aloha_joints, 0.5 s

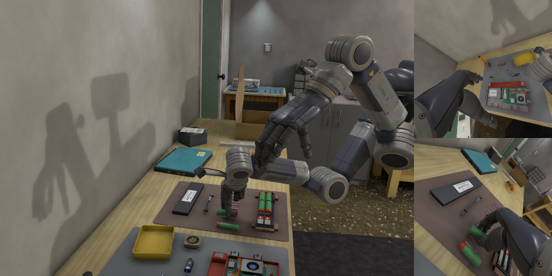R joints -3 50 6 56 -43 -113 94, 558 -321 37, 0 0 -100, -34 -94 0, 14, tips 15 32 125, 24 61 126, 7 61 126, -9 40 58, -21 40 53. L joints -54 86 38 69 -60 -98 0, 569 -34 326, 0 0 -100, -100 0 0, 96, tips 15 12 123, 21 -106 124, 4 -106 125, -13 -107 122, -28 -104 102. Torso joints 586. Base. Camera 939 497 572, -34 -89 -32, -94 35 2
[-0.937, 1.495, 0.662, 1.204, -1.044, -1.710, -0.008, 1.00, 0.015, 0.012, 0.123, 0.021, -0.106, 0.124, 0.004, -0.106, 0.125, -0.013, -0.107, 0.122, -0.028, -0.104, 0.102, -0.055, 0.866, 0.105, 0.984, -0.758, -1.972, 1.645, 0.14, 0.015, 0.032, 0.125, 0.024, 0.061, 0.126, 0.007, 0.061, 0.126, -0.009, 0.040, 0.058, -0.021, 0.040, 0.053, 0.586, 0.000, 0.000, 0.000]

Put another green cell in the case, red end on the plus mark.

[-0.937, 1.495, 0.662, 1.203, -1.044, -1.709, -0.007, 1.00, 0.015, 0.012, 0.123, 0.021, -0.106, 0.124, 0.004, -0.106, 0.125, -0.013, -0.107, 0.122, -0.028, -0.104, 0.102, -0.012, 0.526, -0.019, 1.621, -0.624, -1.851, 0.976, 0.00, 0.016, 0.045, 0.121, 0.023, 0.055, 0.124, 0.006, 0.054, 0.123, -0.010, 0.043, 0.056, -0.021, 0.042, 0.050, 0.586, 0.000, 0.000, 0.000]
